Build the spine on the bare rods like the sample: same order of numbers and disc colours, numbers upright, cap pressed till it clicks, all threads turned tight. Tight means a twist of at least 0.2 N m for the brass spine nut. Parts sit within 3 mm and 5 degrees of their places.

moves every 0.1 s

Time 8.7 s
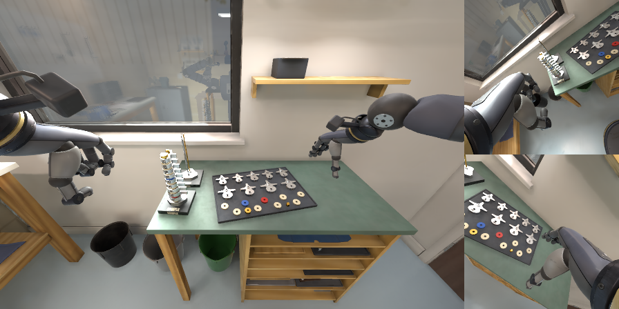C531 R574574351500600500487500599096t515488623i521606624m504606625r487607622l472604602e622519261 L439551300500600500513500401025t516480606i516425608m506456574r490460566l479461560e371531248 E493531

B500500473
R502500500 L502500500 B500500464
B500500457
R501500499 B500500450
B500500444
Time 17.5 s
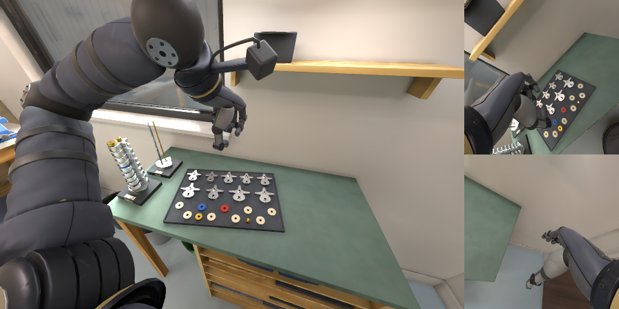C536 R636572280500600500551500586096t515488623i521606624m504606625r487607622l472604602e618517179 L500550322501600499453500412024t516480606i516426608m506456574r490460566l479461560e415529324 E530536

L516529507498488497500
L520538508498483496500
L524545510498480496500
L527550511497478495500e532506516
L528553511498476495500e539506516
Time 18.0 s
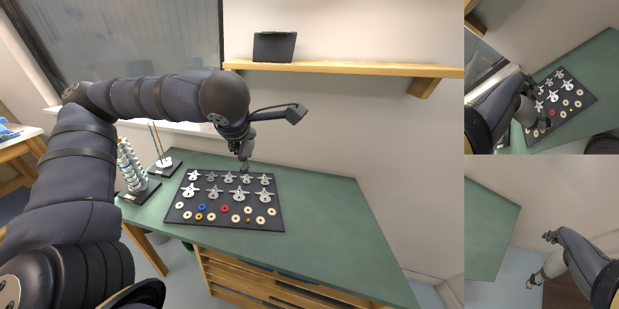C536 R636572280500600500551500586096t515488623i521606624m504606625r487607622l472604602e618517178 L511571326509600496483497401024t516480606i516426608m506456574r490460566l479461560e427531331 E530536

L527553511499476495500
L526553510500476494500
L525554509502475493500
L525555508504475492500
L524555507504476492500
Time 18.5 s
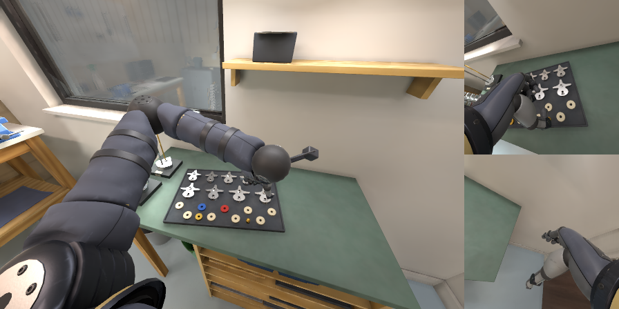C536 R636572280500600500551500586096t515488623i521606624m504606625r487607622l472604602e618517178 L525598332519598502524498403024t516480606i516426608m506456574r490460566l479461560e452542338 E530536

L523555506505476492500e547529503
L521553506505476492500e546520498
L518545504505479493500
L515536503504483495500
L510526502503488497500
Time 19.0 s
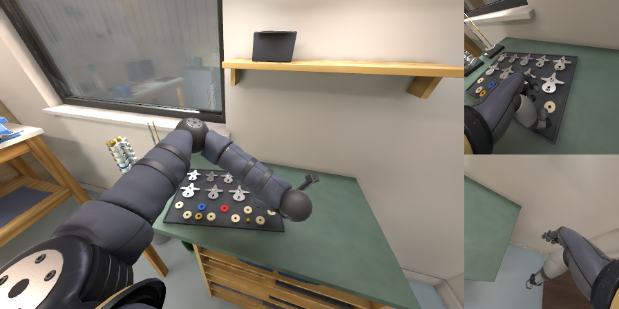C536 R636571280500600500551500586096t515488623i521606624m504606625r487607622l472604602e618517178 L536625335527594521561500421024t516480606i516426608m506456574r490460566l479461560e474556338 E530536

L506518501502492498500
L503509500501496499500
L501503500500498499500
hold
L500500500500500500500
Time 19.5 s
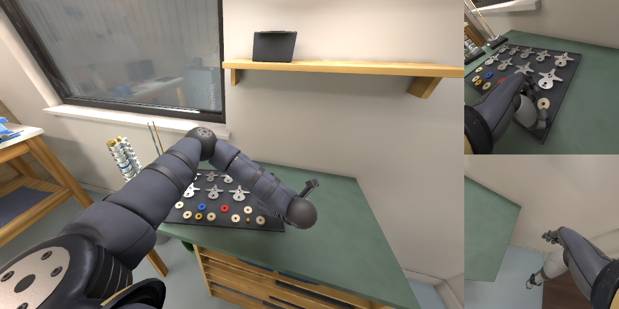C536 R636571280500600500551500586096t515488623i521606624m504606625r487607622l472604602e618517178 L539632336527593526570500428024t516480606i516426608m506456574r490460566l479461560e478560337 E530536

hold
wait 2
L498508501
L497517501
L498518501
L499513500t501497500i501504500
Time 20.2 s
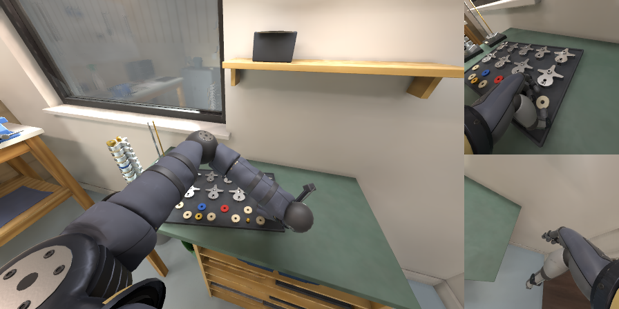C536 R636571280500600500551500586096t515488623i521606624m504606625r487607622l472604602e618517178 L539637336527593526570500428024t516480606i516426608m506456574r490460566l479461560e478563336 E530536

L499508500t501490500i501510500
L500504500t500498499i500502499m500500499r500500499l500500499
Lt500499500i500502500m500501500r500499500l500500499
L500501500t500501499i500503499
Lt500498500i501505499m500500498r500500498l500500498
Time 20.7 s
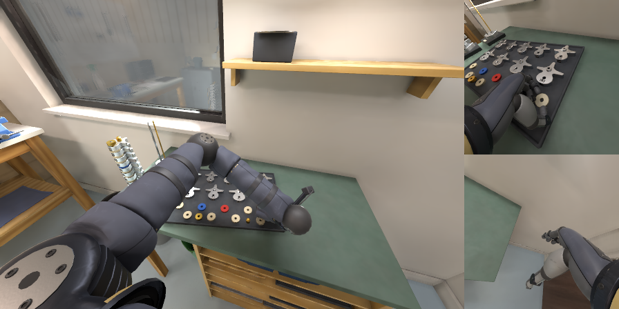C536 R636571280500600500551500586096t515488623i521606624m504606625r487607622l472604602e618517178 L538640337527593526570500428016t517476606i517432607m506457574r490459566l479461559e479564336 E530536

Lm500500497r500500497
Lt500497499i500504499m500500497r500500497l500500497
Lm500500497r500500497l500499498
Lt500497499i501505499m500500497
Lt500496498i501506498m500500497r500499498l501499498
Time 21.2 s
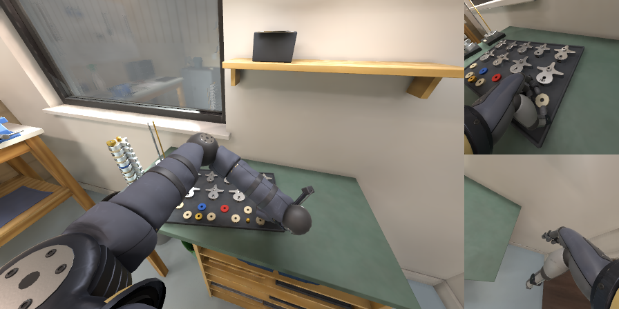C536 R636571280500600500551500586096t515488623i521606624m504606625r487607622l472604602e618517179 L538640337527593526570500428016t517475606i517433608m506457569r490460562l478460556e478564336 E530536

hold
Lt500495498i501507498m500499498r500499498l500499498
L500499500t500494498i501508497m500499498r500499497l500499498
L500491500
L500482501i502509496m500500497r499499498l500500498
L498479502
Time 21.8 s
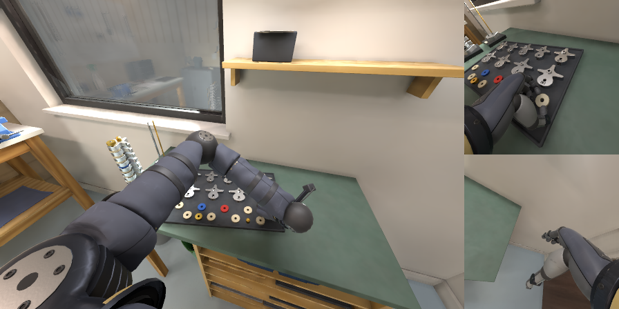C536 R636571280500600500551500586096t515488623i521606624m504606625r487607622l472604602e618517178 L538637336527593526570500428016t517475607i517433608m506456566r490458558l479459552e478562336 E530536

L494481503
L487479509t501493497i501508497m500499499r500499499
L478476516
L468472523
L461468527500499500500
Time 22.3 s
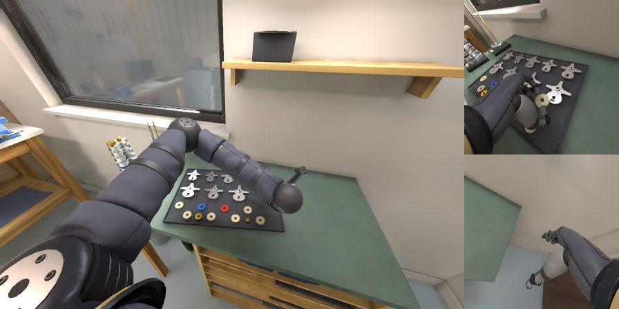C536 R636571280500600500551500586096t515488623i521606624m504606625r487607622l472604602e618517178 L531625342527593526570500428016t517475607i517433608m506455563r490457557l478459551e465553339 E530536

L458467529500498500500
L456468529500497500500
L455470528500495500500
L455471528500494501500
L454471529500494501500
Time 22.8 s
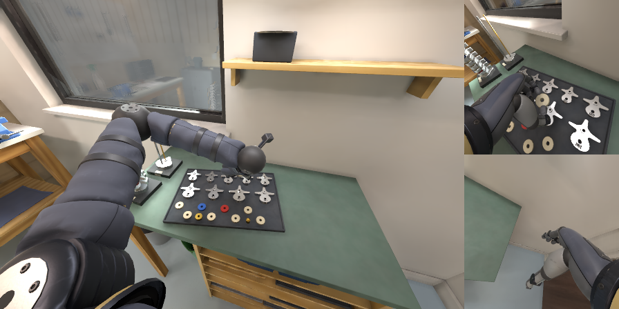C536 R636571280500600500551500586096t515488623i521606624m504606625r487607622l472604602e618517178 L507608357526593527574499432016t517475607i517433608m506455563r490457557l478459551e435544337 E530536

L453471528500494500500e453491483
L452472527500494500500
L452473526500493501500
L451474526500493501500
L450475525500493500500
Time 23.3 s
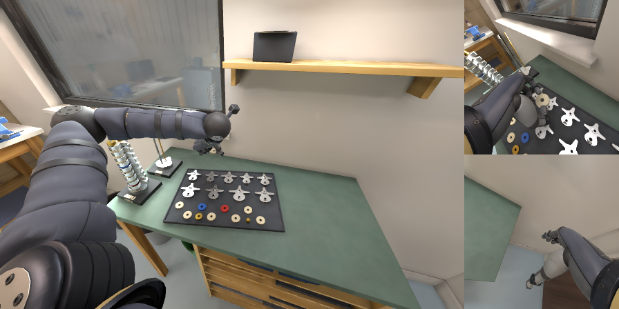C536 R636571280500600500551500586096t515488623i521606624m504606625r487607622l472604602e618517178 L481592372522593529581499441016t517475607i517433608m506455563r490457557l478459551e411543327 E530536

L449475523501492500500
L449476522501492500500
L448477521500492501500
L447478521500492501500e481504484
L447479521501492500500
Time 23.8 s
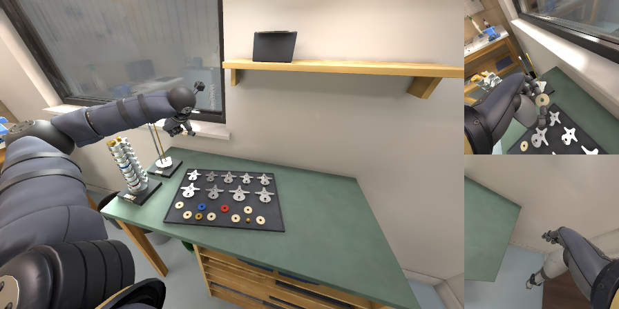C536 R636571280500600500551500586096t515488623i521606624m504606625r487607622l472604602e618517178 L450578386517593532589499455016t517475607i517433608m506455563r490457557l478459551e397547317 E530536

L446482520501492500500
L444485519501492501500
L444487519501492501500
L448490517501493500500
L454493514501494500500
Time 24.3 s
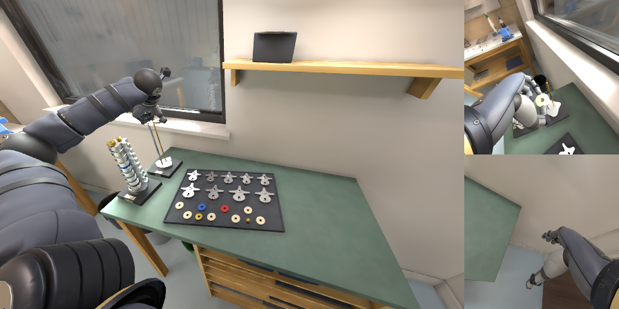C536 R636572280500600500551500586096t515488623i521606624m504606625r487607622l472604602e618517178 L420570396513593535595499468016t517475607i517433608m506455563r490457557l478459551e391551311 E530536

L466496510500496501500
L478498507500497501500
L489498504
L496499501501499500500
hold
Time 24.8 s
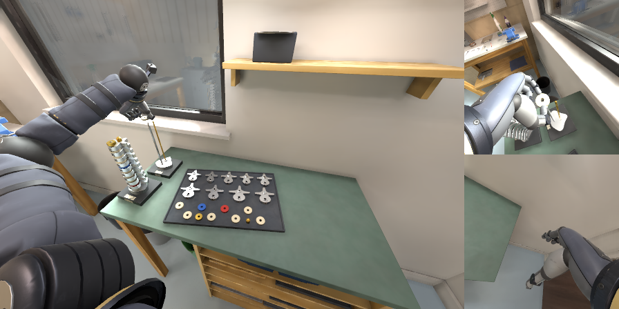C536 R636572280500600500551500586096t515488623i521606624m504606625r487607622l472604602e618517178 L408569400510593536596500472016t517475607i517433608m506455563r490457557l478459551e390552309 E530536

hold
L500500500
hold
hold
L504503499498499500500
L506506499496499500500
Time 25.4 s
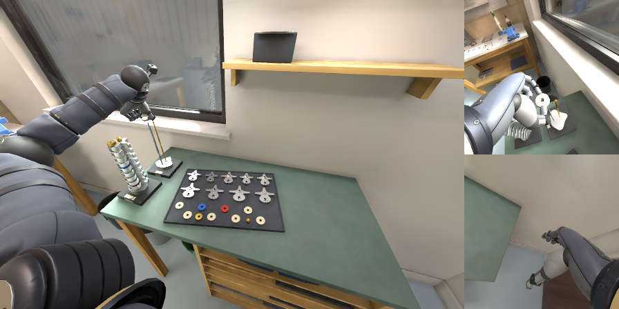C536 R636572280500600500551500586096t515488623i521606624m504606625r487607622l472604602e618517179 L409570400510593534596499473016t517475607i517433608m506455563r490457557l478459551e390552310 E530536

L505508499497499500500
L502510500
L500513500
L499516499
L500522500
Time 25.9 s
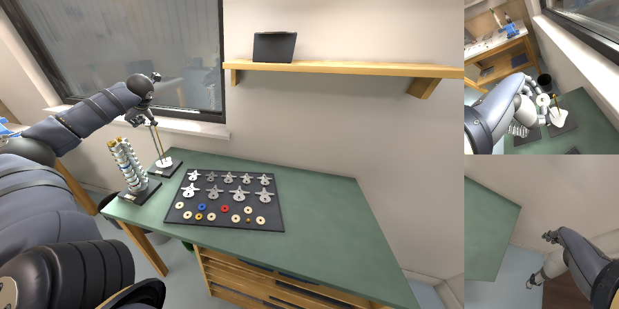C536 R636572280500600500551500586096t515488623i521606624m504606625r487607622l472604602e618517179 L410577399510594533597499474015t517475607i517434608m506455563r490457557l478459551e390553310 E530536

L501528501t501492497i501509497r500500499l500499500
L500538501
L500547501
L500551501
L500552501
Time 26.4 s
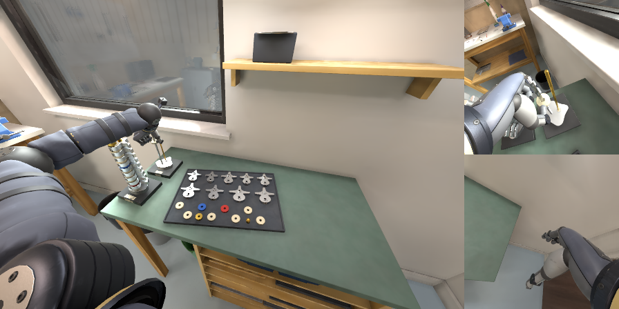C536 R636572280500600500551500586096t515488623i521606624m504606625r487607622l472604602e618517179 L410598399510594533597499474015t516474607i517433608m506455563r490457556l478458551e388557308 E530536

L501553500
L501552501
Re500500501 L500548501e505499506
L500542501e505498507
L500530501e505501507
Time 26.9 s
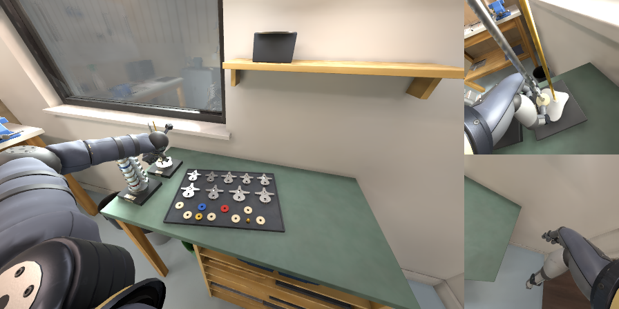C536 R636572280500600500551500586096t515488623i521606624m504606625r487607622l472604602e618517179 L410624399510594533597499474015t516474607i517433609m506455563r490457556l478458551e390558310 E530536

L501521500t501495498i501507497e504502506
L500511501t500498499i500503499e501501503
L500505501t500501500i500499500e501501502
Lt500503500i500498500
Lt500504500i500496500
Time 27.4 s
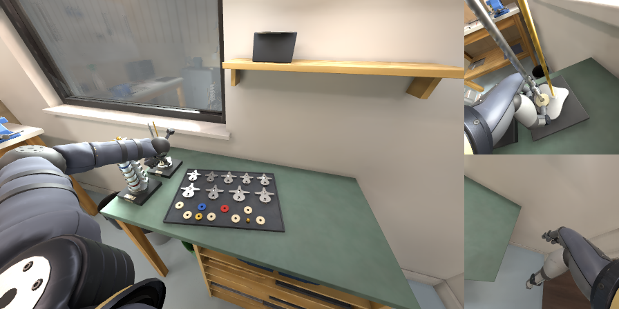C536 R636572280500600500551500586096t515488623i521606624m504606625r487607622l472604602e618517178 L410630399510594533597499474018t516476607i517432609m506455563r490457556l478458551e391559311 E530536

Lt499505500i499494500m500500501r500501501l500500501
Lt500504500i499494499m500501505r500502503l501502503
Lm500500506r500503504l501503504
Lm500500506r500501506l500501504
Lm500500505l500500503
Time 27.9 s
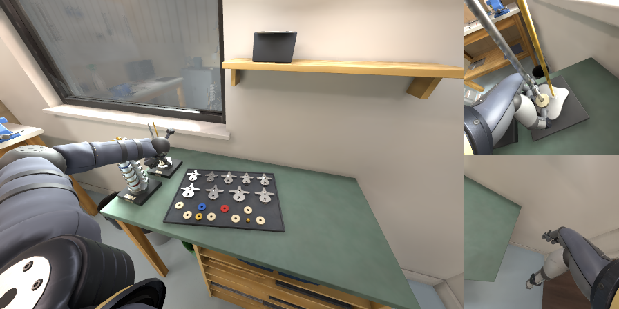C536 R636572280500600500551500586096t515488623i521606624m504606625r487607622l472604602e618517178 L410630399510594533597499474025t516481607i516425608m506455569r490460561l478460555e391559311 E530536

L499499499m500501505r500500502l500500503
Lr500500502
Lr500500502
Lr500500502l501500501
Lr500500502l501500501
L501497500
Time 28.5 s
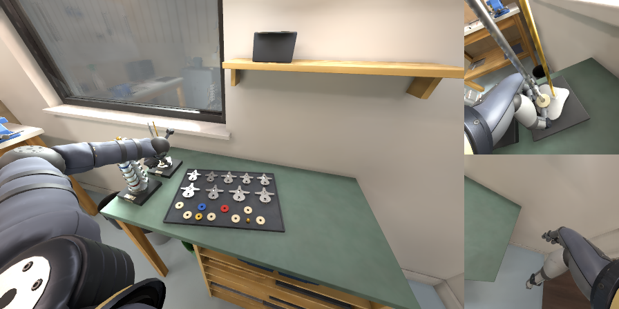C536 R636572280500600500551500586096t515488623i521606624m504606625r487607622l472604602e618517178 L410630399510594533597499474025t516481607i516425608m506456574r490460566l479460559e391559311 E530536

L500492500l500501501
L503489496
L508489490
L515490482500499499500
L522489474500498497500
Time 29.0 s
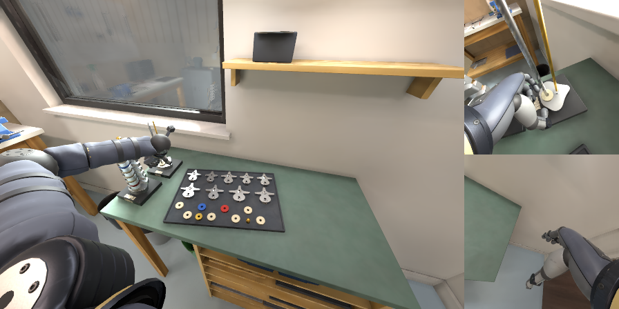C536 R636572280500600500551500586096t515488623i521606624m504606625r487607622l472604602e618517178 L415625393511594533597498475025t516481607i516425608m506456574r490460566l478461560e389559308 E530536

L532490471498498495500t499508505i499492507
L543493471496497492500t498508507i499493507
L552498475495497490500i499493506
L556502480494497489500
L558505483494497490500t500502502i500499501
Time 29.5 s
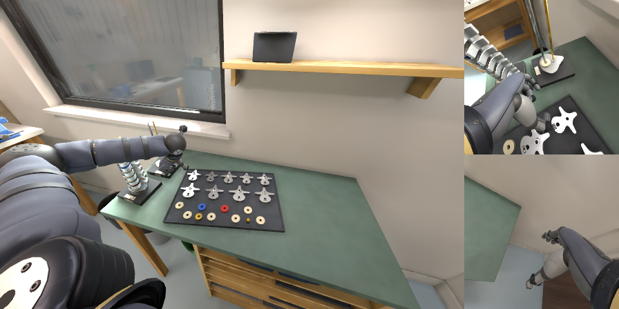C536 R636572280500600500551500586096t515488623i521606624m504606625r487607622l472604602e618517178 L441623380524593527596480481038t514489614i515416616m506456574r490460566l478461560e391558312 E530536

L559506485496496493500e529490529
L560505485499496498500e537488533
L560504484503496503500e545489535
L561503483506497507500e556492536
L561503482508497510500
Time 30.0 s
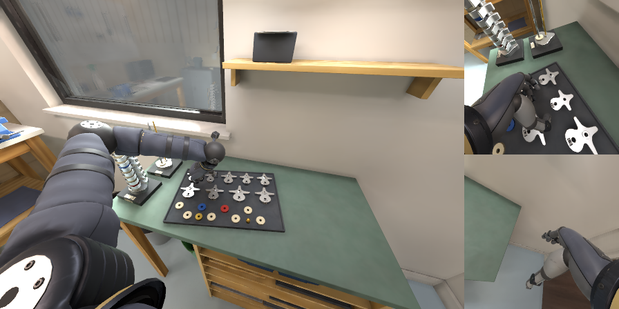C536 R636572280500600500551500586096t515488623i521606624m504606625r487607622l472604602e618517178 L473625371519592533598484487039t515490615i515416616m506456574r490460566l478461560e414552330 E530536

L559504479509496511500
L558505474508497510500
L553506471506498507500e571500513
L545506470504498504500e564493505
L535505474e550491500
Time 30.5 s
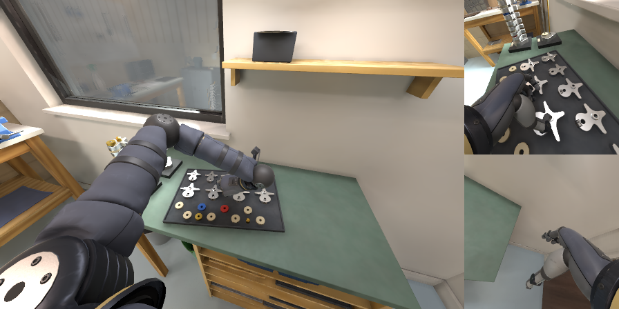C536 R636571280500600500551500586096t515488623i521606624m504606625r487607622l472604602e618517178 L501628357504589545600500491039t515490615i515416616m506456574r490460566l478461560e453552340 E530536

L524504481501499500500e534494498
L513502489
L505501495
L501501498
hold
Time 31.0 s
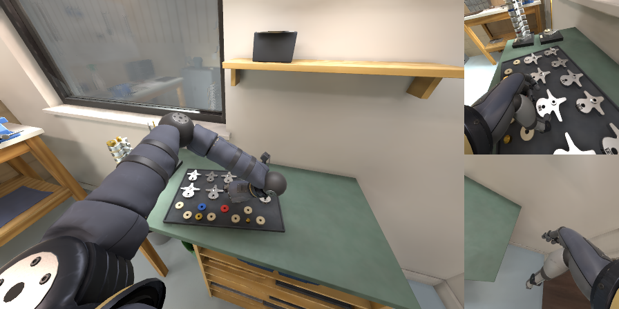C536 R636571280500600500551500586096t515488623i521606624m504606625r487607622l472604602e618517178 L506629353504589545600500492039t515490615i515416616m506456574r490460566l478461560e463551339 E530536

L500500500
hold
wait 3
L500510499
L501520499
L501522500
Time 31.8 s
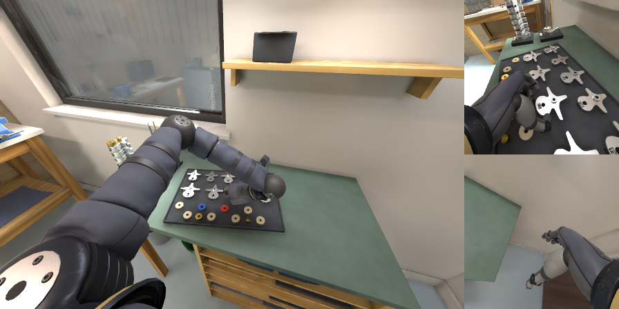C536 R636571280500600500551500586096t515488623i521606624m504606625r487607622l472604602e618517179 L506633353504589545600500492039t515490615i515416616m506456574r490460566l478461560e464554340 E530536

L500517500t500497496i500503496
L500511500t500496500i500504500
L500505501t500498497i500502495
L500503501t501496494i501503494
L500503501t501496497i501501499
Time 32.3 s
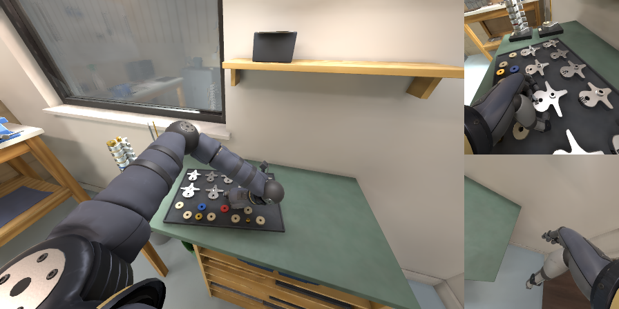C536 R636571280500600500551500586096t515488623i521606624m504606625r487607622l472604602e618517178 L506638353504589545600500492034t515487612i515420612m506456574r490460566l478461560e465557340 E530536

Lt500496500i500503501m500500499r500500499l501499499
Lt500492501i500508501m500500497r500500497l501500497
Lt501488499i502512497l501500497
Li502511498m500500497r500500497l501500497
Lt501488497i502511496m500500497r500500497l501500497
Lm500500497r500500497
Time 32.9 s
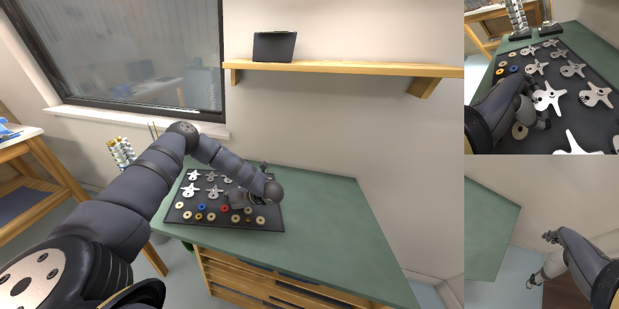C536 R636571280500600500551500586096t515488623i521606624m504606625r487607622l472604602e618517178 L506639353504589545600500492029t516483610i516423611m506456569r490460561l479461555e465557339 E530536

Lm500500497r500500497l500500498
Li501511497m500500497r500500497l500500498
hold
Lm500500497r500499498l500499498
hold
hold
L500500501m500499499r499499499l500499499
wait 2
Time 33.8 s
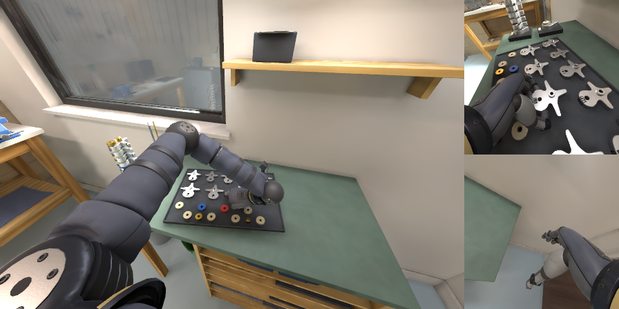C536 R636571280500600500551500586096t515488623i521606624m504606625r487607622l472604602e618517178 L506639354504589545600500492029t516483610i516423611m506455563r490458556l478459551e465557339 E530536

Lr500499499l500499500
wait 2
L500489500
L500478500
L498475501
L495476503
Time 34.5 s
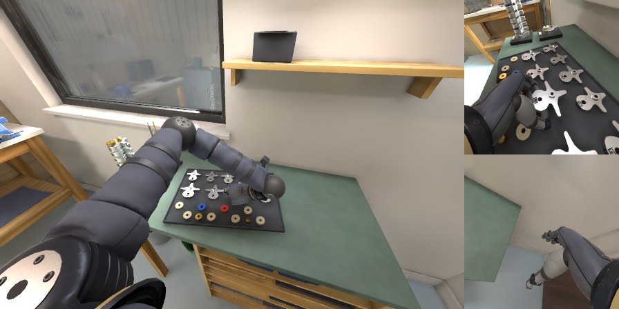C536 R636571280500600500551500586096t515488623i521606624m504606625r487607622l472604602e618517178 L506632354504589545600500492029t515483610i516423611m506455563r490458556l478458551e463553339 E530536

L488473509500501499500
L479467516499502497500
L470460523496503493500
L464455527494504491500
L460454528495504491500e434480483
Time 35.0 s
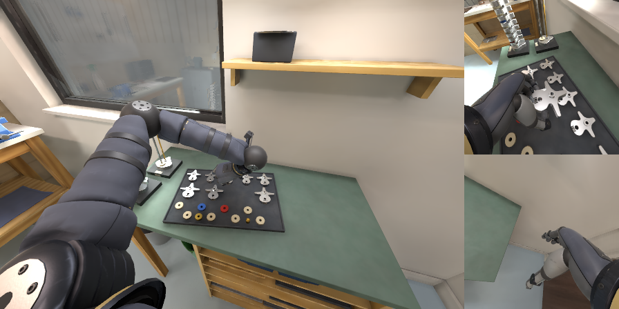C536 R636572280500600500551500586096t515488623i521606624m504606625r487607622l472604602e618517178 L494613363514591540599490488029t515483610i516423611m506455563r490458556l478458551e439542337 E530536

L458456527496503493500e440487480
L456459526498502496500e448494479
L454461526500502498500e455498478
L452463526e460501478
L451465525501501500500e465504479
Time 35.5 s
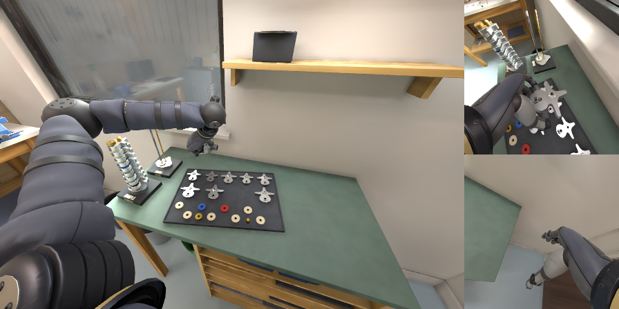C536 R636572280500600500551500586096t515488623i521606624m504606625r487607622l472604602e618517178 L470591378523591535597481484029t515483610i516423611m506455563r490458556l478458551e411539325 E530536

L450467523503501502500
L448468522504502503500
L447469522505502504500
L446472521507502506500
L445476520508503507500
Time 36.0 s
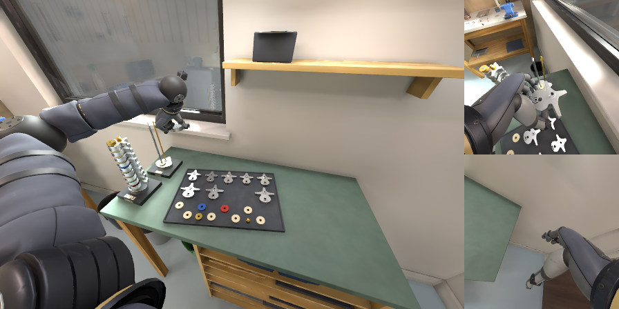C536 R636571280500600500551500586096t515488623i521606624m504606625r487607622l472604602e618517178 L444575389521589540597487480029t515483610i516423611m506455563r490458556l478458551e396544315 E530536

L444480520508503508500
L446487519507503506500
L450495517505502504500
L462499513503501502500
L475501509502501501500
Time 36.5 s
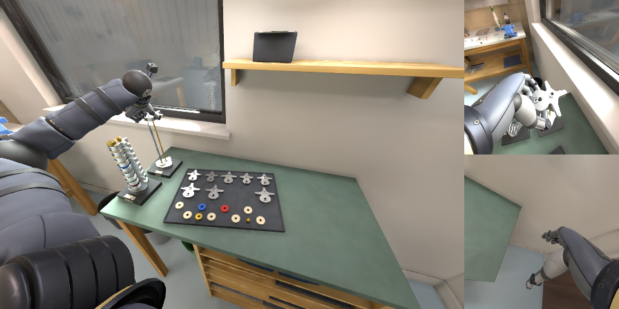C536 R636571280500600500551500586096t515488623i521606624m504606625r487607622l472604602e619517178 L413568400515586549596499474029t515483610i516423611m506455563r490458556l478458551e388553307 E530536

L488501505
L496500502
hold
hold
hold
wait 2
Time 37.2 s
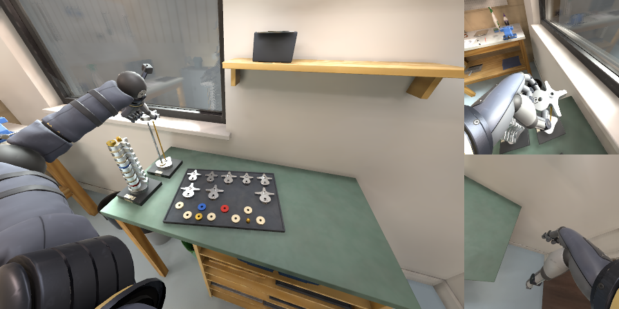C536 R636571280500600500551500586096t515488623i521606624m504606625r487607622l472604602e618517178 L410569401514586550596499473029t515483610i516423611m506455563r490458556l478458551e387555306 E530536

L502504498499498501500
L503508497498497501500
L502509499
L501508500499499500500
L500508499
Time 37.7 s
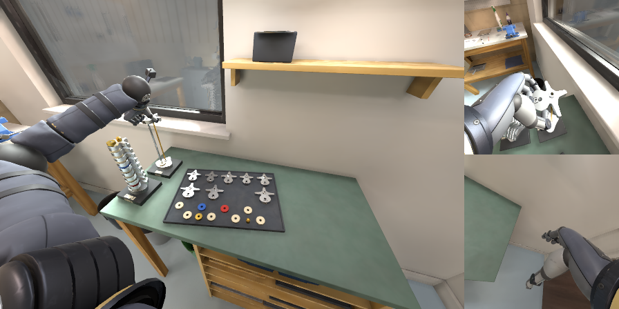C536 R636571280500600500551500586096t515488623i521606624m504606625r487607622l472604602e618517178 L410573401512587548597500476029t515483610i516423611m506455563r490458556l478458551e387554306 E530536

L500508499
hold
L500501500
hold
hold
hold
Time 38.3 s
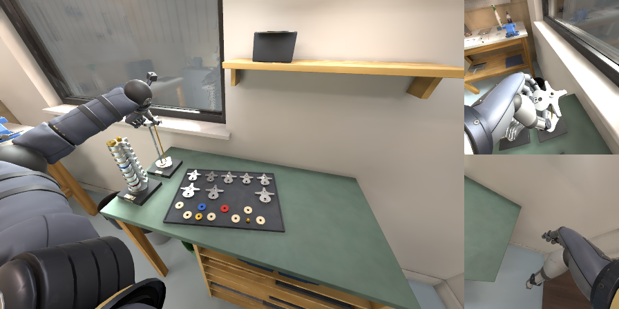C536 R636571280500600500551500586096t515488623i521606624m504606625r487607622l472604602e618517178 L410575401512587548597500476029t515483610i516423611m506455563r490458556l478458551e387555306 E530536

L500510499
L500524500
L499537500
L500546500
L500551499
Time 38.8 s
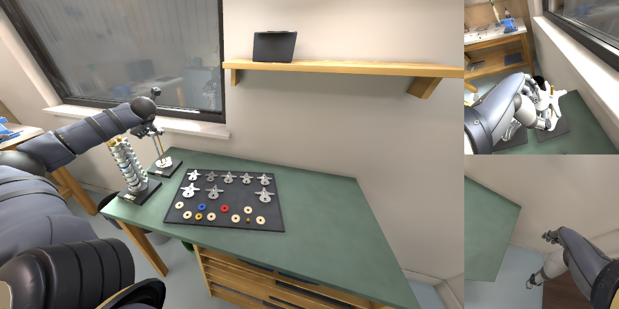C536 R636571280500600500551500586096t515488623i521606624m504606625r487607622l472604602e618517178 L410590401512587548597500476029t515483610i516423611m506455563r490458556l478458551e386558304 E530536

L500551499
L500551499
L500550500
L500547500
L500541499
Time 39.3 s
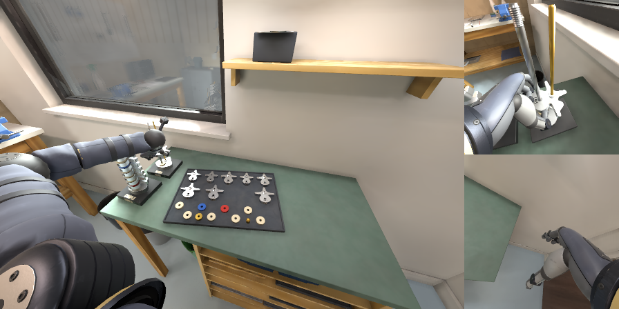C536 R636571280500600500551500586096t515488623i521606624m504606625r487607622l472604602e618517178 L410618401512587548597500476029t515483610i516423611m506455563r490458556l478458551e387559306 E530536

L500530499
L500520500t501492498i501508498r500499500
L500510500t500497500i500503500r500499500
L500504499t500501501i500499501r500501500
Lt499502504i500498504r500501500
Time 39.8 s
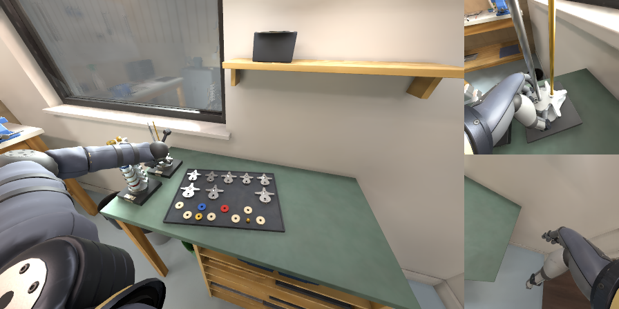C536 R636571280500600500551500586096t515488623i521606624m504606625r487607622l472604602e618517178 L410628401512587548597500476030t515484610i516422611m506455563r490457556l478458551e388559308 E530536

Lt499502505i500498505
Li500499505
Lt501500502i500499502
L500498500t501501502
L500492500
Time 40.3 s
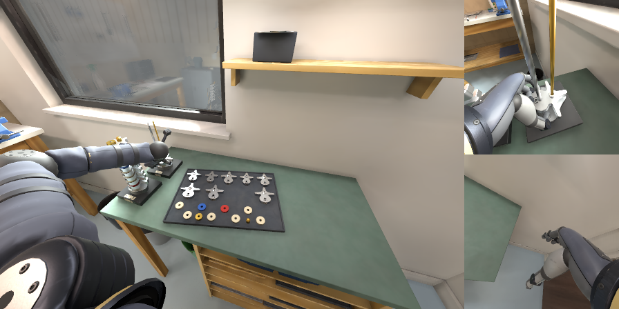C536 R636571280500600500551500586096t515488623i521606624m504606625r487607622l472604602e618517178 L410628401512587548597500476034t515487616i516419617m506455563r490458556l478458551e388559308 E530536

L501486499t500501500m500501502r500500502l500501501
L503486496500497499500t500502499i500498500m500501506r500500504l501502503
L506488491500494499500t500503500i500497500m500502507r500501503l501502505
L512489483499489497500m500500506r500501506
L518490475497484494500t500500496i500502493m500500506r500501506l500501506
